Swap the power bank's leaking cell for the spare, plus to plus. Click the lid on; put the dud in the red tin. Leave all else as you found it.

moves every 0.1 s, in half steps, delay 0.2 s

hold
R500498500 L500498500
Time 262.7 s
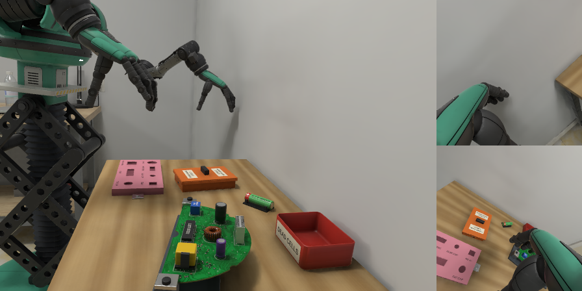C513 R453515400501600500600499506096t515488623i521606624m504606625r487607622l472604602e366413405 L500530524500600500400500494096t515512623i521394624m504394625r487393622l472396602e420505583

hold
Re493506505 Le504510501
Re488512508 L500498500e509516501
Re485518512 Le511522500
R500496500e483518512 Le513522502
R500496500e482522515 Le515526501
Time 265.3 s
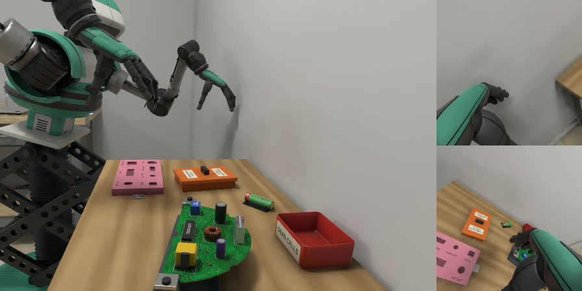C513 R453514400501600499600499506096t515488623i521606624m504606625r487607622l472604602e348456415 L500529524500600500400500494096t515512623i521394624m504394625r487393622l472396602e441533580

hold
hold
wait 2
Ri499500500m500490500r500497501
Ri497500500m500466493r500476499l501488505
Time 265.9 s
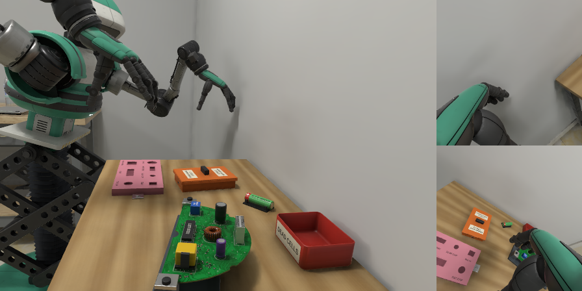C513 R453514400501600500600499506096t515488623i521606624m504606625r487607622l472604602e348457415 L500529524500600500400500494096t515512623i521394624m504394625r487393622l472396602e441534580

Ri495500500m501446471r501442481l505457504
Ri495500500m502453457r502441455l507438480
Rm501475463r503465451l505452456
Rl502481460
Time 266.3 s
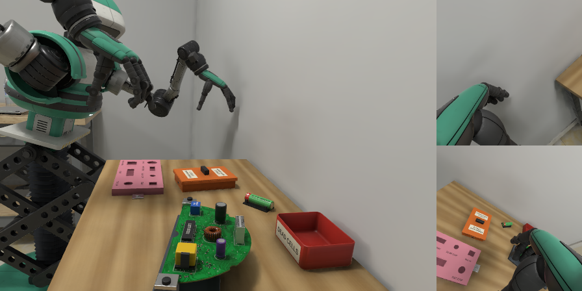C513 R453514400501600500600499506078t515488623i517605624m505558606r488560612l475572609e348457415 L500529524500600500400500494096t515512623i521394624m504394625r487393622l472396602e441534580

Rm501498493l501499477
Rm501500495l501500495
Rm500500496r500500496l500500496
Rr500500498l500500498
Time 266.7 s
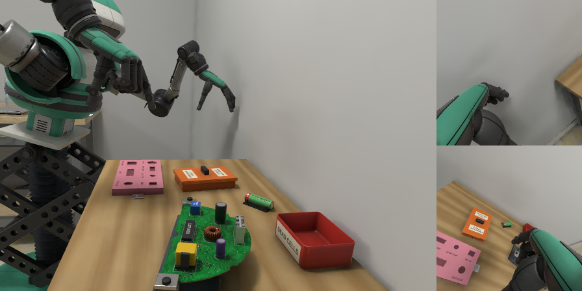C513 R453515400501600500600499506071t515488623i515605624m506543578r490540570l479539562e348457415 L500529524500600500400500494096t515512623i521394624m504394625r487393622l472396602e441534580

Rr500500498 Li499500500m500505500r500501500
Rr500500498 Li497500500m500529496r500518501l500505503
Li496500500m501553477r501547490l503533506
Li495500500m502551460r502562461l507560489
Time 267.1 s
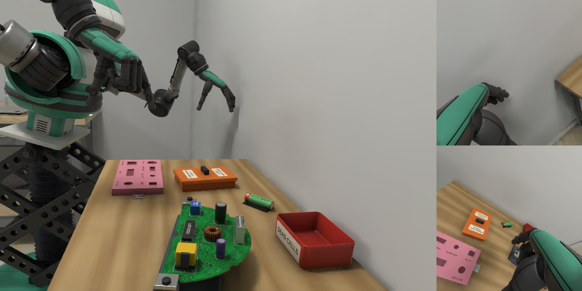C513 R453515400501600500600500506072t515488623i515605624m506543574r490540567l479539560e348457415 L500530524500600500400500494096t515512623i520394624m504398625r487395622l472396602e441534580

Lm502529456r502542450l507556459
Lr501516459l502527455
Lm500501490l501504474
Lm500501497
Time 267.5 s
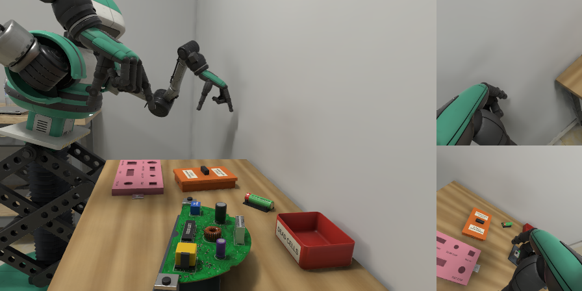C513 R453515400500600500600500506072t515488623i515605624m506543574r490540566l479538560e348457415 L500530524500600500400500494072t515512623i515395624m506455580r489459578l479462578e441534580

Lr501500498l501500498
hold
Lr500500499l500500498
Ll500500498
hold
Ll500500498
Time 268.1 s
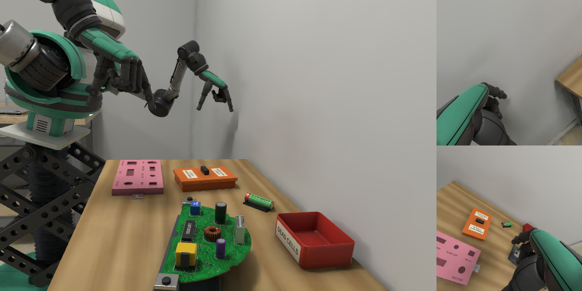C513 R453515400500600500600500506072t515488623i515605624m506543574r490540566l479538560e348457415 L500530524500600500400500494072t515512623i515395624m506457574r490460566l479461561e441534580

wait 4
B499496501
B496490504
B492481508
B489473511
B487465513
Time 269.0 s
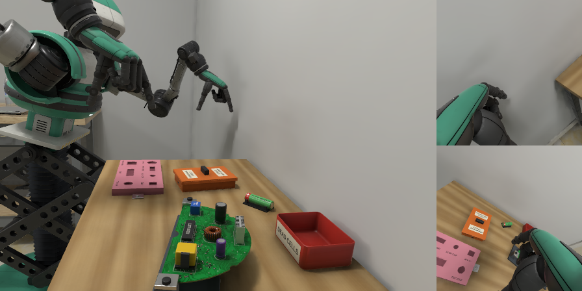C513 R454514399500600499600500506072t515488623i515605624m506543574r490540566l479538560e348457413 L500530524500600500400500494072t515512623i515395624m506457574r490460566l478461559e440534578

B485460516
B483455518
B482452519
B481450519
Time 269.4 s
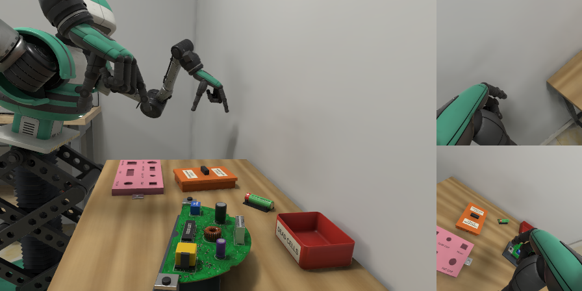C513 R453514389501600499600500509072t515488623i515605624m506543574r490540566l479538560e347457400 L495530515500600500400500490072t515512623i515395624m506457574r490460566l478461559e434534568

B481451519
B482453519
B484457517
B485462515
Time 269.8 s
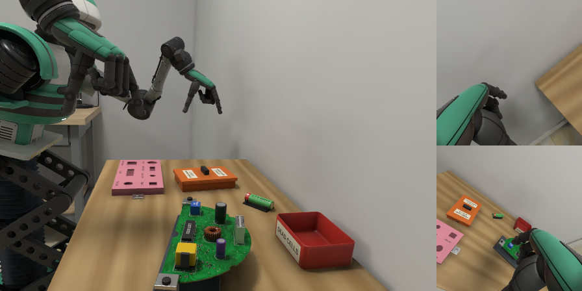C513 R454515374501600500599500515072t515488623i515605624m506543574r490540566l479538560e347457379 L489530502500600500401500485072t515512623i515395624m506457574r490460566l478461559e425534552

B488468512
B491476510
B494484506
hold
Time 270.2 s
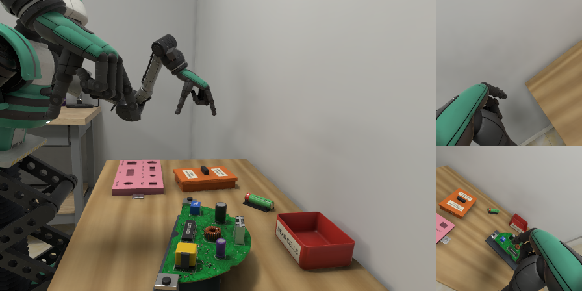C513 R455515362501600500598500519072t515488623i515605624m506543574r490540566l479538560e348457363 L484530492500600501402500481072t515512623i515395624m506457574r490460566l478461559e418534539

hold
hold
hold
hold
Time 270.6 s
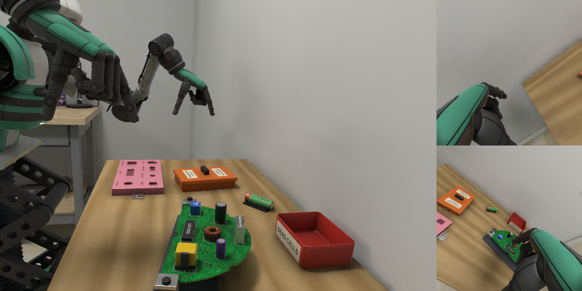C513 R455515359501600500598499520072t515488623i515605624m506543574r490540566l479538560e349457359 L483529489500600501402500480072t515512623i515395624m506457574r490460566l478461559e417534536

hold
hold
hold
hold
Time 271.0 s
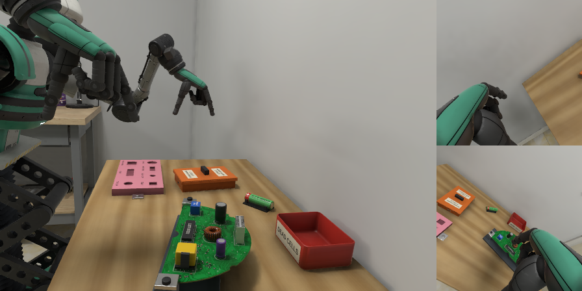C513 R455515359501600500598500520072t515488623i515605624m506543574r490540566l479538560e349457359 L483530489500600500402500480072t515512623i515395624m506457574r490460566l478461559e417534536

hold
R500500500
R502498506501496497500
R507496514504492494500e502504495
R515496524507488489500e504506492
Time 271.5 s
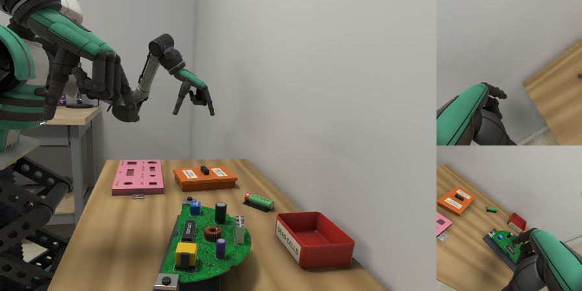C513 R455515360501600500598499520072t515488623i515605624m506543574r490540566l479538560e349457359 L483530489500600500402500480072t515512623i515395624m506457574r490460566l478461559e417534536

R522494533510484486500e505510490
R525490540512480481500e505516485
R530484544515478476500e507518483
R534478549515478471500e507522478
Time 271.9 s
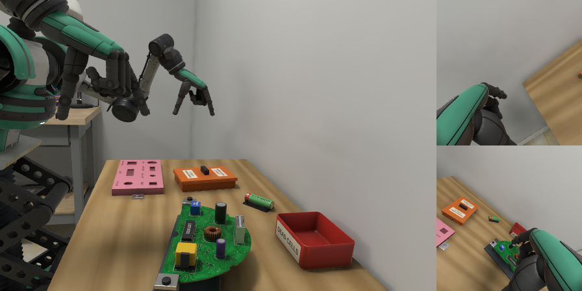C513 R459514365508600505595491529072t515488623i515605624m506543574r490540566l479538560e349458358 L483530489500600500402500480072t515512623i515395624m506457574r490460566l478461559e417534536

R538474554516478467500e511526477
R541468556517478462500e512528475
R544464553517480458500e514530474
R546458547516486456500e516534473
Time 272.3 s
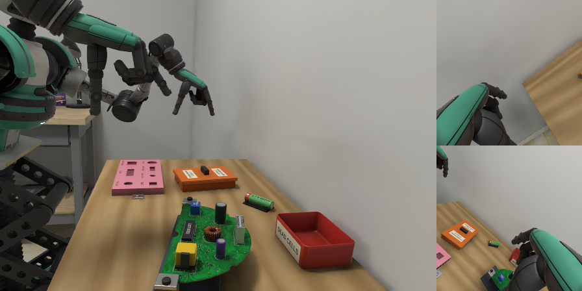C513 R467509376526595517586469541072t515488623i515605624m506543574r490540566l479538560e351462354 L483530489500600500402500480072t515512623i515395624m506457574r490460566l478461559e417534536

R547458543516492454500e518538473
R547456539515496457500e522540471
R547460530511502460500e524540472
R546466522509508465500e527542474
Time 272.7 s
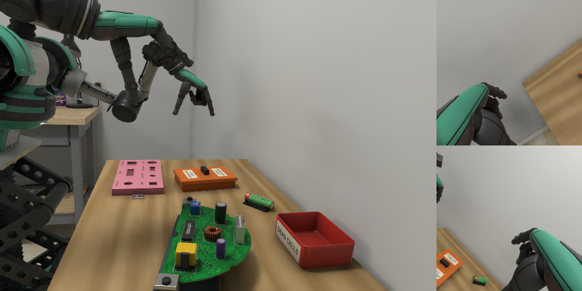C513 R477500385551581530568441544071t515488623i515605624m506543574r490540566l479538560e354468349 L483530489500600500402500480072t515512623i515395624m506457574r490460566l478461559e417534536

R545476518507512470500e529544475
R544488516505516479500e536546475
R541504520502518489500e540548475
R537520527498518501500e549550477
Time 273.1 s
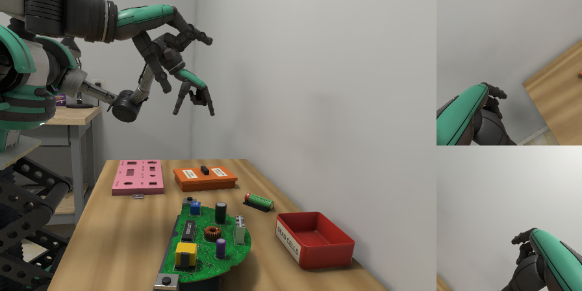C513 R487493390569565531555425537071t515488623i515605624m506543574r490540566l479538560e360475344 L483530489500600500402500480072t515512623i515395624m506457574r490460566l478461559e417534536

R532540542495514517500e560554479
R520556557494510532500e570556482
R504564571494504542500e576554488
R489554572492504545500e575546495
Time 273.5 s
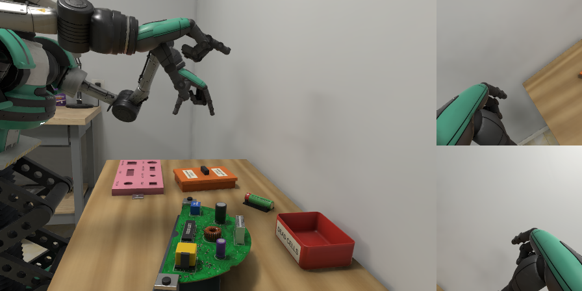C513 R494499396569569523562428530072t515488623i515605624m506543574r490540566l479538560e369485339 L483529489500600500402500480072t515512623i515395624m506457574r490460566l478461559e417534536

R477546567494504544500e575540503
R470538559494506544500
R467528552495506540500
R463522545492508539500
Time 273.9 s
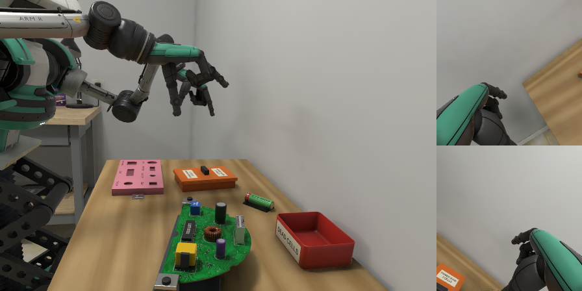C513 R491510409546587519581451530071t515488623i515605624m506543574r490540566l479538560e384495338 L483530489500600500402500480072t515512623i515395624m506457574r490460566l478461559e417534536

R462516537493510534500
R460510531492510530500
R462508524490508527500
R462504520487506524500
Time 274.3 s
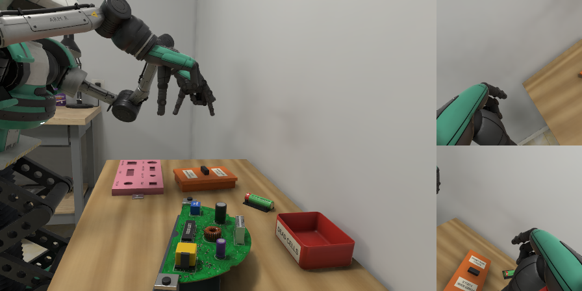C513 R483515418523596514593474527071t515488623i515605624m506543574r490540566l479538560e397500340 L483530489500600500402500480072t515512623i515395624m506457574r490460566l478461559e417534536

R465500514488506521500
R468498511489506517500
R471498508490506514500
R475498507491504512500
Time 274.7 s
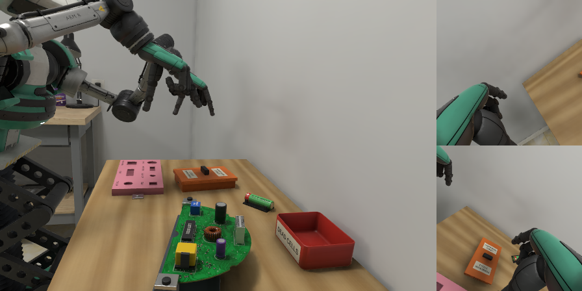C513 R475516421508600506597491523071t515488623i515605624m506543574r490540566l479538560e407503344 L483530489500600500402500480072t515512623i515395624m506457574r490460566l478461559e417534536

R480498505494504508500
R488498502496502506500
R494500500
hold
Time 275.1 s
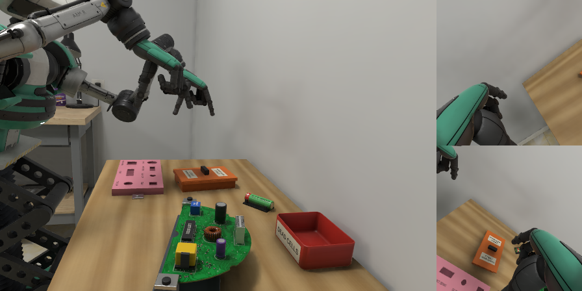C513 R471516422501600501598499521071t515488623i515605624m506543574r490540566l479538560e412504347 L483530489500600500402500480072t515512623i515395624m506457574r490460566l478461559e417534536

hold
hold
hold
R498498501
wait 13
Rt500505502i500489502 L483498476506512500500e505486507
Rt500510502i500484502 L465498449513526502500e511470513
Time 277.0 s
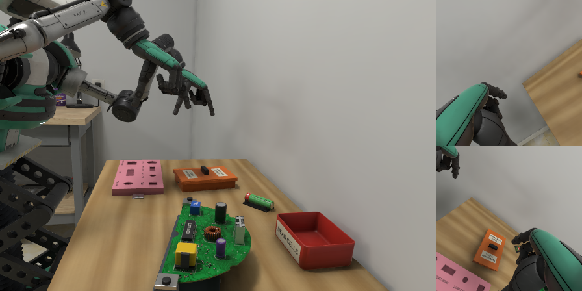C513 R470516423500600500598500521071t515488623i515605624m506543574r490540566l479538560e413504347 L483530489500600500402500480072t515512623i515395624m506457574r490460566l478461559e417534536

Rt500511501i500485501 L448498419520540502500e519450512
R502498499t500512500i500489500 L443500403523548500500e522438503
R518486502500498500500t500510500i500489500 L449498397527552499500e527424493
R539474508500494500500t500510500i500489500 L462498397527556497500e526414483
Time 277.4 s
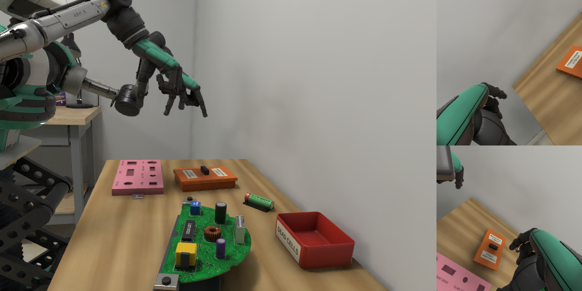C513 R470516423500600500598500521052t515499625i515589626m506543574r490540566l479538560e413504347 L476530478500599510400500499072t515512623i515395624m506457574r490460566l478461559e419529537

R566474513500490500500t500511500i500489500 L473502399526556495500e523410475
R584486517500486500500t500510500i500495500 L480502401525556491500e519422464
R582522518500486500500t500509500i500494500 L480502401525556487500e515448452
R570556514499488498500t500509500 L480502401523558486500
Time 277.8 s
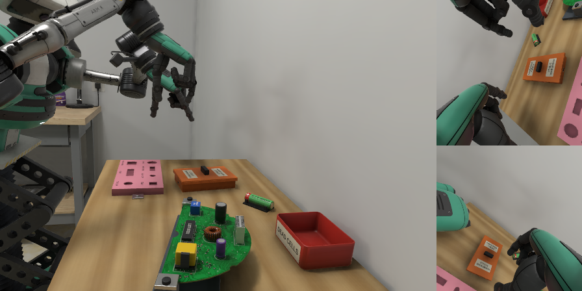C513 R479512424500600500597500525032t515512625i515575626m506543574r490540566l479538560e419505351 L469530459510596528407500536072t515512623i515395624m506457574r490460566l478461559e424512534

R548584509t500501499i500495499l500501499 L480500401521558482500e506466451
R527598505499496498500t500508498i501488497m500500498r500501498l500501498 L483508402521558480500e503444459
R516600503t500503500i500499500m501500500r500501500l500501500 L492530410518556479500e500440464
R511596502502498499500t500507499i500495499m500500499r500501500l501500500 L505558418514552480500e500472468
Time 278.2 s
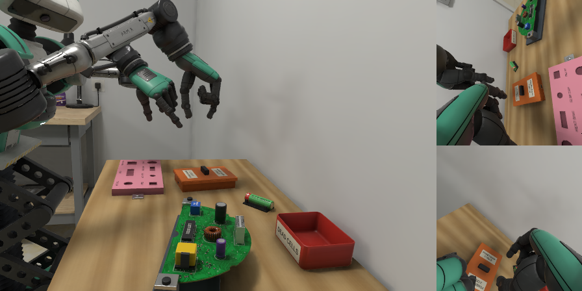C513 R492523427499600500595501532021t515520624i515570625m506543574r490540566l479539559e424509356 L467530440532588535427500568072t515512623i515395624m506457574r490460566l478461559e426504524

R507580502502498499500t500499501i499505501m500500501r500500501l500500501 L519584432510546482500e502518474
R504560501 L525594445507540483500e501562478
R500534500t500498501 L523584458505532485500e500576487
L519562468502524489500e497574491
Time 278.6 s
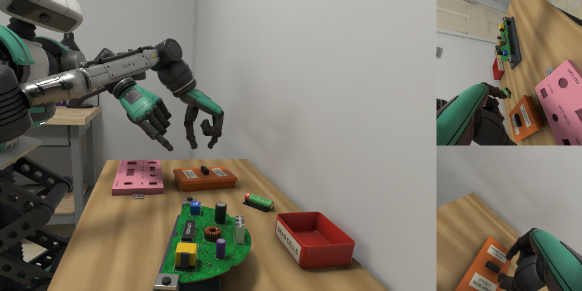C513 R494541427500600500594500533016t515524624i515567625m506543573r490541566l479539559e421514354 L469542425554579530453499588072t515512623i515395624m506457574r490460566l478461559e426498517

L510534482499514492500e497550497
L504512492499506496500
hold
hold
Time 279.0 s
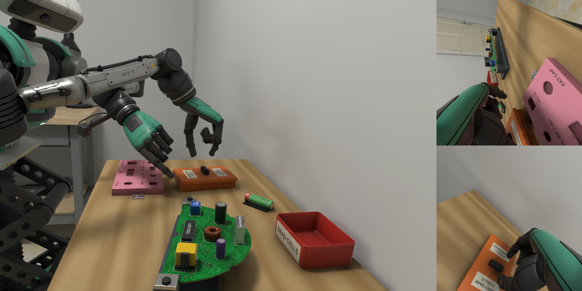C513 R494544427500600500594500533018t515523625i515570625m506543574r490540566l478540560e420515353 L473553419563574523466500594072t515512623i515395624m506457574r490460566l478461559e426511515

hold
L500500500
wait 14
R499518504 L509514507e498522505
R498538507 L518528515e493540511
R498550507 L528542520e492542513
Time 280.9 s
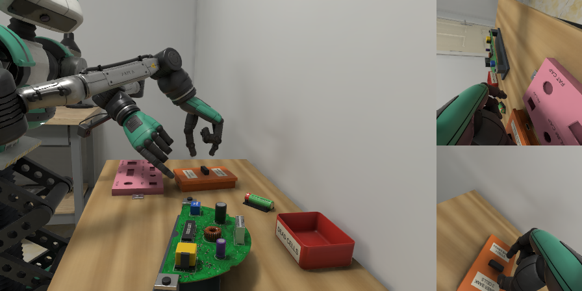C513 R494544427500600500594500533018t515523625i515570625m506543574r490540566l478539560e420515353 L473553419563574523466500594072t515512623i515395624m506457574r490460566l478461559e426511515

R499542503 L534542520e495528510
R498528501 L533542516
L527534512e495526504
R500500500 L515518507
